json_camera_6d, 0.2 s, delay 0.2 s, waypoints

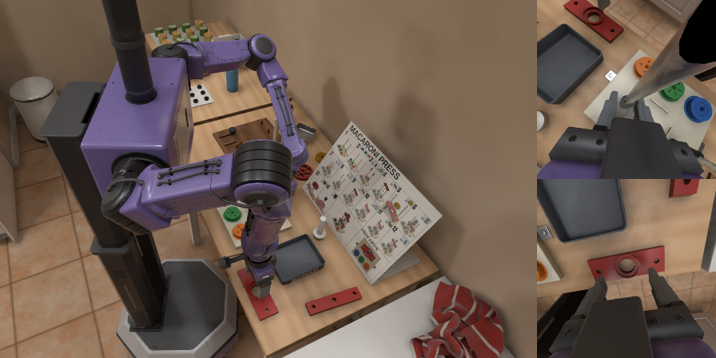R -32 283 1063, -5 67 74, 43 68 -59, 75. L -1 102 1234, -40 90 20, -82 -45 35, 32. Base. Camera 1825, 5 -67 -74
{"right": {"position": [-0.032, 0.283, 1.063], "rotation": [0.902, -0.287, 0.323, 0.429, 0.684, -0.591], "gripper": 0.075}, "left": {"position": [-0.001, 0.102, 1.234], "rotation": [-0.401, 0.023, -0.916, -0.824, -0.445, 0.350], "gripper": 0.032}, "base": [0.000, 0.000, 0.000]}

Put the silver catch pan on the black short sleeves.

{"right": {"position": [-0.032, 0.282, 1.063], "rotation": [0.902, -0.286, 0.323, 0.429, 0.684, -0.591], "gripper": 0.075}, "left": {"position": [0.010, 0.088, 1.234], "rotation": [-0.398, 0.029, -0.917, -0.825, -0.448, 0.344], "gripper": 0.032}, "base": [0.000, 0.000, -0.001]}
